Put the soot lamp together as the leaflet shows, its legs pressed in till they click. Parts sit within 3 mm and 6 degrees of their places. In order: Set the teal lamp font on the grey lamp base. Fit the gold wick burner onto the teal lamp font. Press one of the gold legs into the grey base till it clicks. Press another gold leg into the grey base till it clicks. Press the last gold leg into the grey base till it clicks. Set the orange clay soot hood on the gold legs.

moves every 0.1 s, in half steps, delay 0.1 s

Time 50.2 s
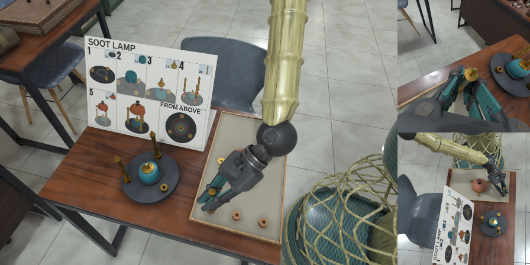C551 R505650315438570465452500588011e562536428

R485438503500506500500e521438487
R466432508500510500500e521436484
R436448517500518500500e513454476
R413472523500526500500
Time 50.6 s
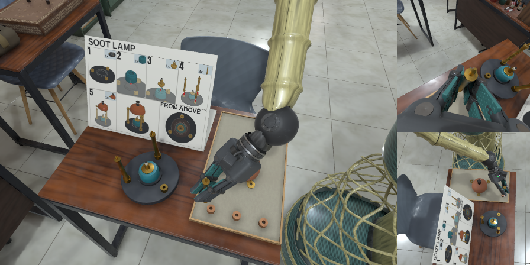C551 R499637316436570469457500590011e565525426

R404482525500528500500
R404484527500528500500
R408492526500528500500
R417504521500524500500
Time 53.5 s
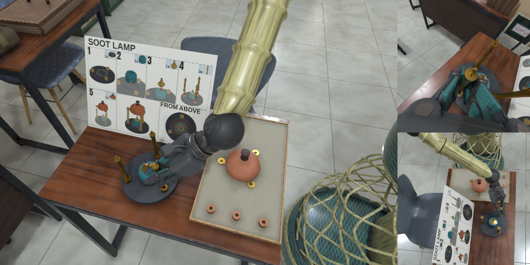C551 R470642328430570490486500599011e561531417

R492486486e500492488
R496490491e499496492
Re501498496
hold
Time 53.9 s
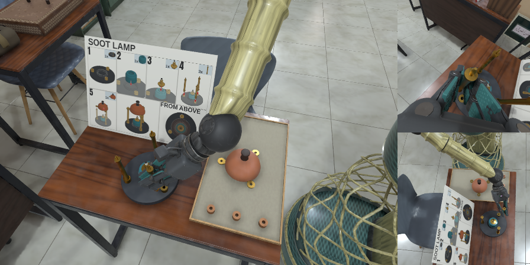C551 R468639324430570490486500599011e561529414

hold
hold
R500498500
hold
hold
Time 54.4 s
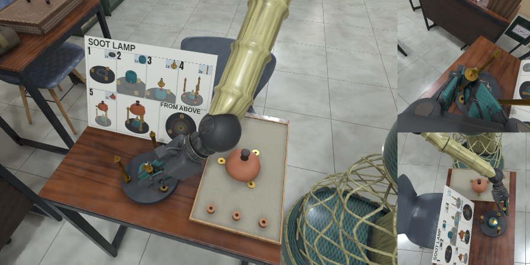C551 R468639324430570490486500599011e561529414

hold
R512508514500500502500
R521516528
R517518528500500502500
R511516518
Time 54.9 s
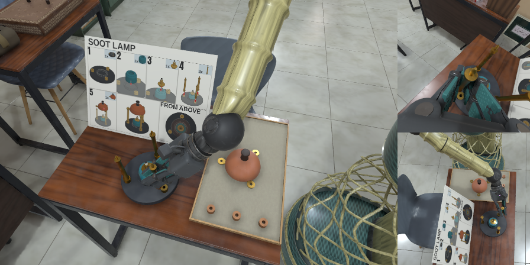C551 R470641327429570490486500599011e561529417

R505516505502500500500
R502514500
R500512500
R500512500
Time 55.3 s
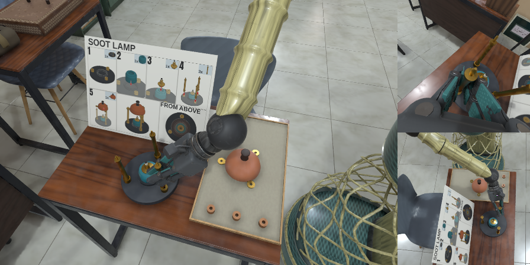C551 R472644329429569490486499599011e561532419

hold
R502506500
hold
hold
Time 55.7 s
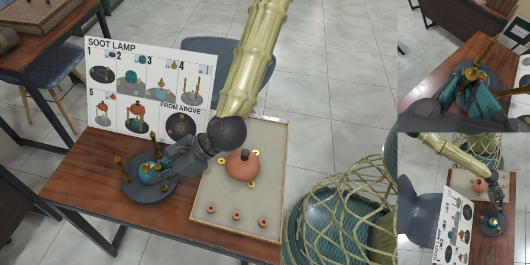C551 R472645330428569490486499599011e561533419

R500500500
R500494500
R502492500
R504494501
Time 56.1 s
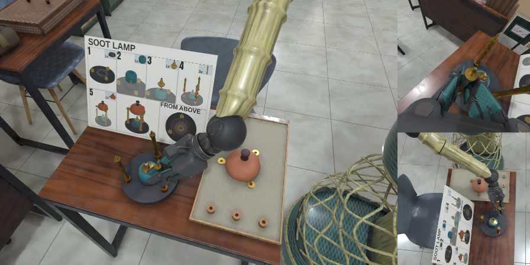C551 R471645330429569490486499599011e561532419

hold
R500502500
R500506500
R502510498
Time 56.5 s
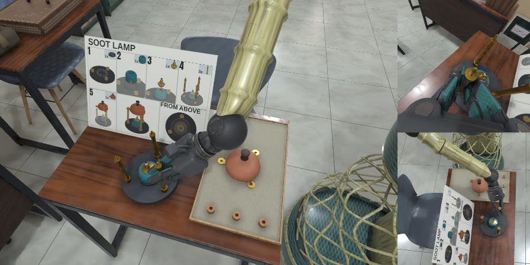C551 R472644330429569490486499599011e561532419

hold
R500502500
hold
hold
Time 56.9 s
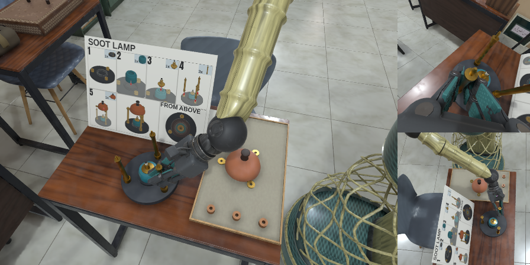C551 R472646330429569490486499599011e560533419

R500508500
R500518500
R500522500
R500520500
R500520500
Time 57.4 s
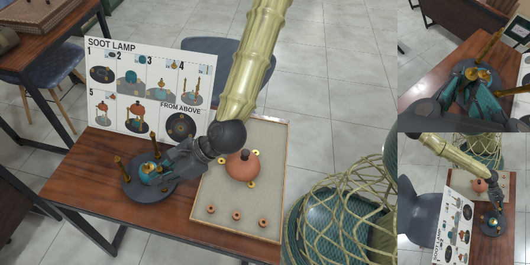C551 R472648330428569490486499599011e560535419

hold
hold
R500508500e499496492
R500496500
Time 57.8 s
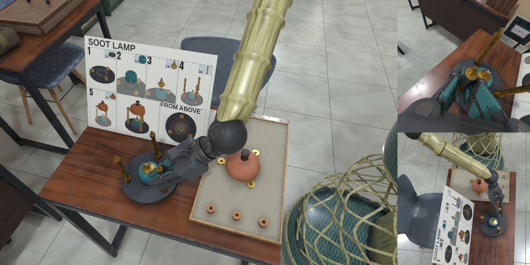C551 R472648330428569490486500599011e560536420

R500494500
hold
R500492500
hold
R500494500500500500531
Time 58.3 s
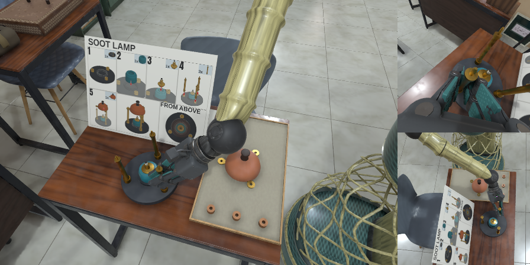C551 R472648330429570490486500599011e560534419

hold
hold
hold
hold
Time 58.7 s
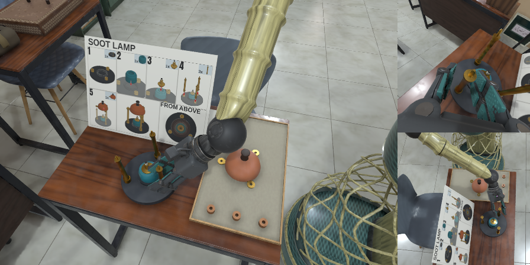C551 R472647330429570490486500599042e560534419

hold
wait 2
R524472502
R550446507
R563436510
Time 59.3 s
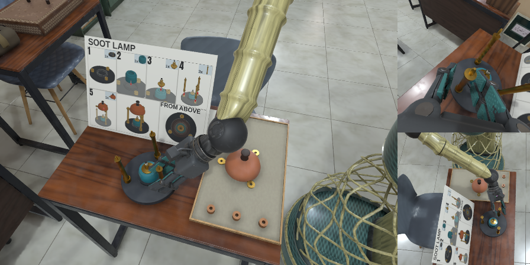C551 R474645330429570490486500599042e561532420

R569442513500502500500
R576458518500504498500
R585472526500506498540e531456528
R590486529500506498540e528466527
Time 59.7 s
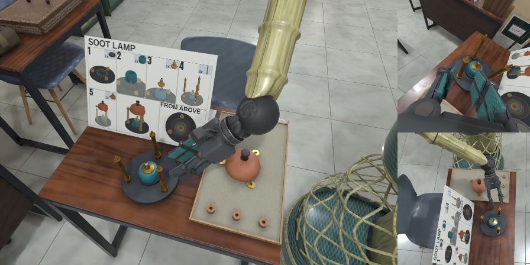C551 R489633333429570491487500599042e568520427

R592498531500506498540e525476529
R592502533500508498534
R594502533500508498500
R594500533500508498500
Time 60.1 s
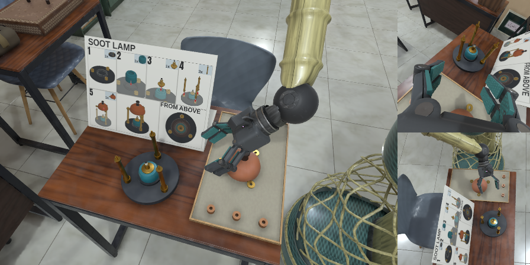C551 R509631340429570494492500600090e574514433

R592504533501506496500
R588510532501506496500
R578516529500506498500
R547522519500506498500e497506504
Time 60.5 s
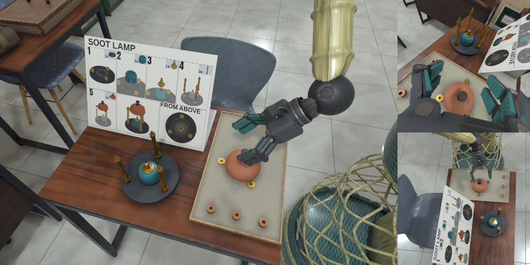C551 R529632347430571497497500600090e578512440

R515526509
R498522502
R498512502
R500504502
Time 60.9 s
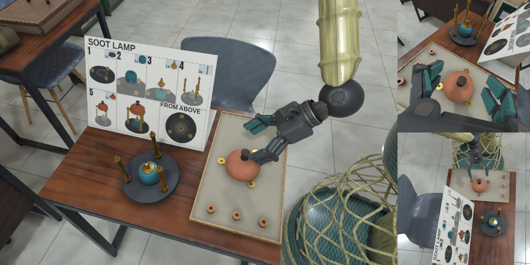C551 R535636350430572499499500600090e577515440

hold
hold
R487524502500500500460
R477546504
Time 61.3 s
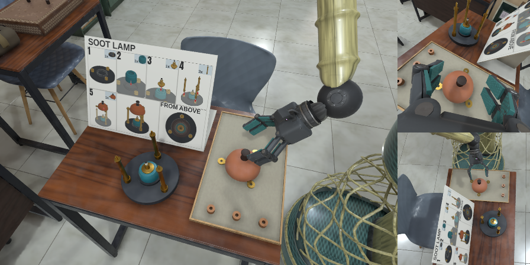C551 R534637350430572499499500600090e576515440

R477550502
R484538499
R494518499
hold
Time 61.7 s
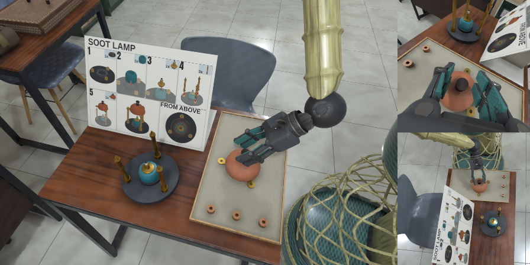C551 R530646350431572499499500600050e571524440

R500500500
R500500500
R500500500500500500460
R500500500500500500460
R500500500500500500460
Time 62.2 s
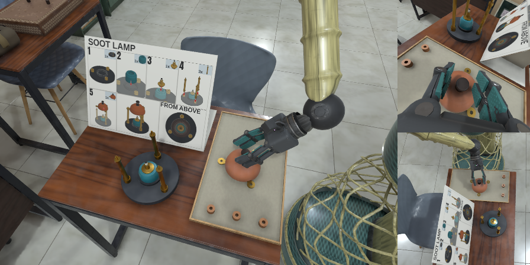C551 R530647350430572499499500600049e571524440

R500500500500500500468
hold
hold
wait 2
R500490500
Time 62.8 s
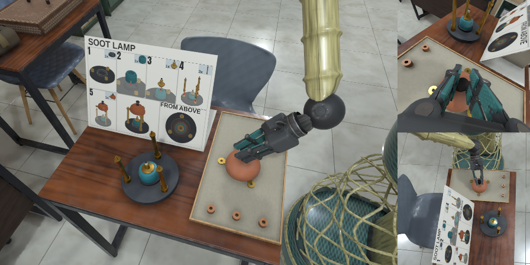C551 R530647350430572500499500600021e571524440

R496474499500498500500e514474501
R484450501500494500500e529452509
R467428502500488500500e543440520
R446426504500480500500e550440527
